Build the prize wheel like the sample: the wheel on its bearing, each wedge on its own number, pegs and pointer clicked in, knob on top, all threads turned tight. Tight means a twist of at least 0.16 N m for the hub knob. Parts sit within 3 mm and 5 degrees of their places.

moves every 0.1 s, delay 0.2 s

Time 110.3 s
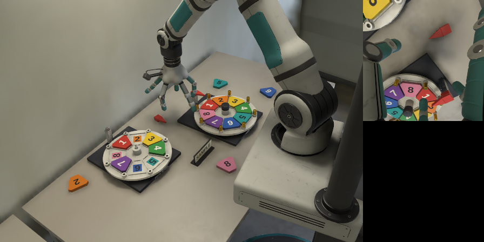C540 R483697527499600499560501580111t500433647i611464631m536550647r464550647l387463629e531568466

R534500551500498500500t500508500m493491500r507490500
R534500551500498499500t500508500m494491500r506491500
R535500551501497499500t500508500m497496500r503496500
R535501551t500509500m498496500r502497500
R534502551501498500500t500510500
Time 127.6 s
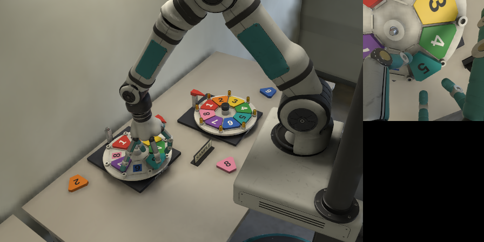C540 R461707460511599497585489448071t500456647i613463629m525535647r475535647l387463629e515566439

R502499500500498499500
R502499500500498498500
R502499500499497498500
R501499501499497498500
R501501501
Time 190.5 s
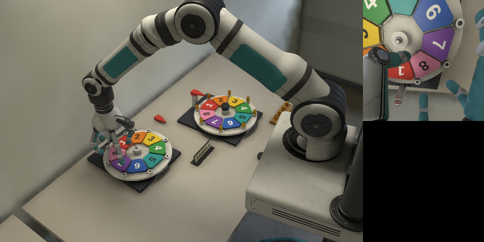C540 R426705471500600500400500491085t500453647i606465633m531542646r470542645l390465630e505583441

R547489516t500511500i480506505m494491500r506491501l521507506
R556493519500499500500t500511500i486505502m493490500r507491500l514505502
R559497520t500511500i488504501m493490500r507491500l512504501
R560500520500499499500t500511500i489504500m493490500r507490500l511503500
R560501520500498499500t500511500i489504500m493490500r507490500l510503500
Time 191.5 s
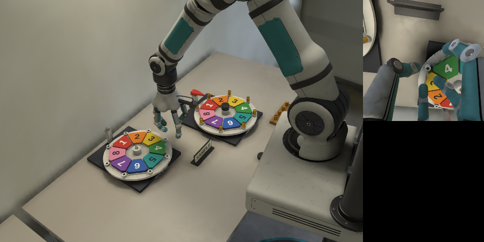C540 R482701488499600500401499488028t500479647i556482647m513518647r487518647l442481647e536561445

R560502520i489504500l511504500
R559501520500499499500i489504500l511504500
R560501520500498499500i488504500l511504500
R560502520i488504500l511504500
R560502520501499499500i488504499l512504499
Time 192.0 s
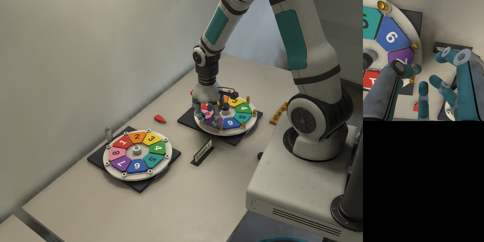C540 R515702498499600499401499485022t500481647i540487647m511515646r489516646l458486647e551557448

R559501520501499499500i489503499l512504499
R559502520501498499500i489503500l512504500
R560503520i490503500l511503500
R559504520500499499500i496502500l507502500
R556507520i496502500l505501500
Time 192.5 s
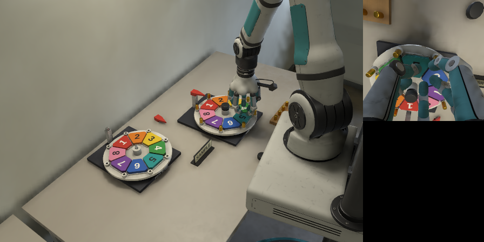C540 R548703507499600500402499483022t500481647i523492647m511515646r489515646l475492647e564556453

R551510518l504501500
R536511513
R520511507
R508507503
hold
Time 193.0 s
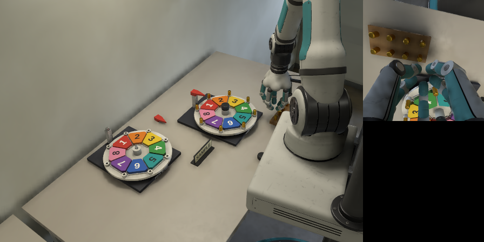C540 R574708515499600500402499482022t500481647i518494647m511515646r489515646l482494647e573560461

R499499500
hold
R500499500500499500500
hold
R500502499
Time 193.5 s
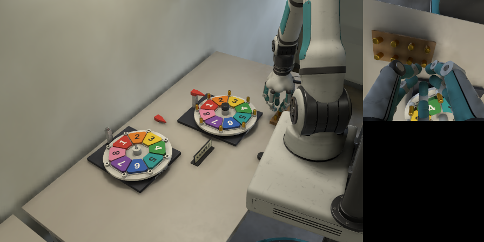C540 R575709516500600500402500482022t500481647i518495647m511515646r489515646l483494647e573561461

R499507499
R499514499
R499522499
R499523499
R500517499
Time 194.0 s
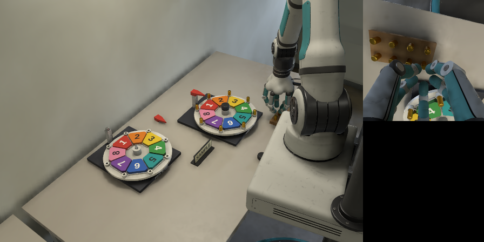C540 R575714516500600500402500481022t500481647i518495647m511515646r489515646l483494647e573564466

R500509499
R500503499
hold
hold
hold
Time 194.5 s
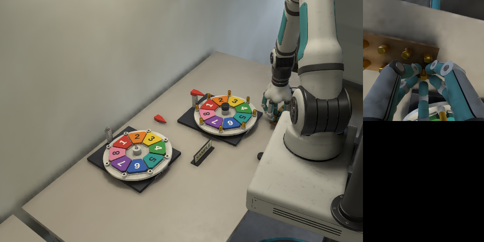C540 R575721515500600500402500481022t500481647i518495647m511515646r489515646l483494647e573567470

hold
R500499498
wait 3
R499500500t500504500i496501500m498497500r502497500l504501500
R499500500500501500500t500506500i495501500m497496500r502496500l505502500
Ri494501500r503496500l505502500
Rt500506500i494502500m497496500r503496500l506502500
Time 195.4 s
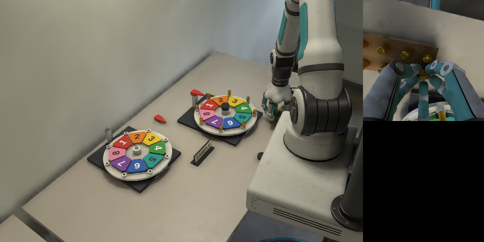C540 R574721515500600500402500481019t500483647i517495647m510514647r490514646l484495647e573567470

Rt500506500i494502500m497496500r503496500l506502500
Rt500501499m497496500r503496500l501500499
Rt500506496i491503494m496493495r505494495l509503494
R500499499t500516489i478507484m488483485r512483486l522507484
R500494499t500524483i469510473m482475475r518475475l532510474
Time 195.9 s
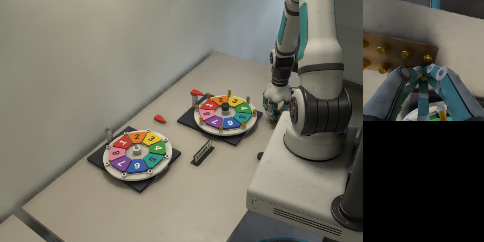C540 R574721515500600500402500482010t500487648i512496649m507511648r492511648l487496648e573567470

R500488499t500525482i467511471m481473473r519473473l534511471
R500485499500499500500m481474474r519474474
R498482498t500524483l533510472
R489474493
R477467487
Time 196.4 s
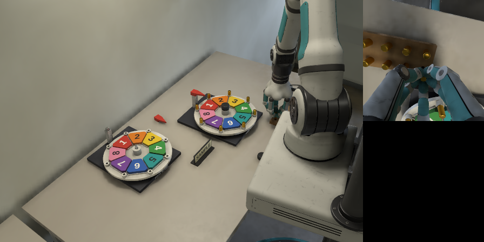C540 R574716515500600500402500481006t500490646i510497647m506509646r493509646l489497646e573563465

R463469480500499500500
R453477474
R448485472500498500500
R447491471500497501500
R446495471
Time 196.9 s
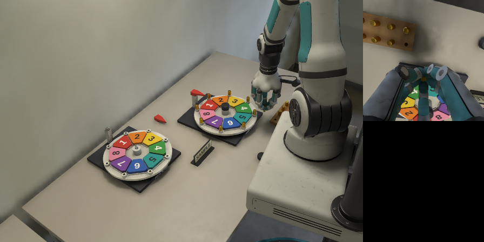C540 R556701506501600500402501480006t500490646i510497647m506509646r493509646l489497646e565554448

R446498471499498501500
R445498471499497501500
R445498471500497501500
R446498471500498501500
R446498471499498501500
